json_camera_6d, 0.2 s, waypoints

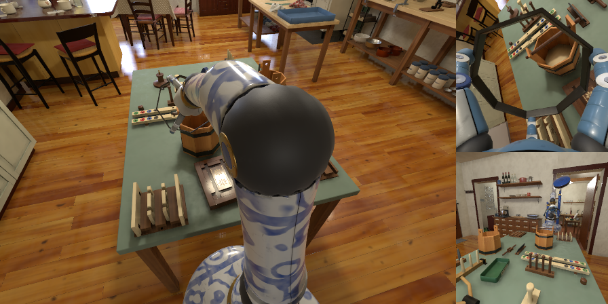R -139 -154 713, -30 -7 95, 51 83 23, 142, tips 0 -95 138, 82 47 138, -83 47 137. Base. Camera 730, 0 -69 -72
{"arm": {"position": [-0.139, -0.154, 0.713], "rotation": [0.805, -0.553, 0.216, 0.509, 0.830, 0.227], "gripper": 0.142, "thumb": [0.000, -0.095, 0.138], "index": [0.082, 0.047, 0.138], "middle": [-0.083, 0.047, 0.137]}, "base": [0.000, 0.000, 0.000]}

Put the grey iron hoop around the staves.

{"arm": {"position": [-0.139, -0.154, 0.713], "rotation": [0.803, -0.555, 0.216, 0.514, 0.829, 0.220], "gripper": 0.142, "thumb": [0.001, -0.063, 0.148], "index": [0.041, 0.021, 0.149], "middle": [-0.043, 0.021, 0.149]}, "base": [-0.036, -0.083, -0.028]}
